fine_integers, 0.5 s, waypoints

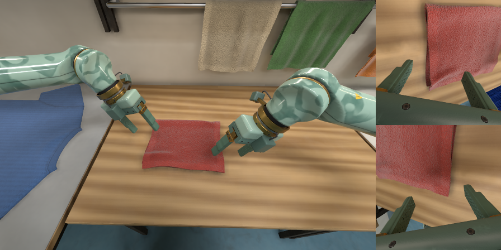R 455 -115 77, 2 43 -90, 22 -88 -41, 85. L 542 138 75, -11 -41 -90, -26 -87 43, 85. Base. Head 0 48. Camera 239 0 425, 67 0 -74, 0 -100 0
45528,-11473,7736,-26895,-2899,-867,8491,54217,13846,7492,26745,-3868,-646,8479,0,0,0,2,8382

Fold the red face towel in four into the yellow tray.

46043,-2036,7100,-30894,45,-3927,8491,62197,3698,6690,31091,-766,-71,8479,-3,-2,0,2,8380
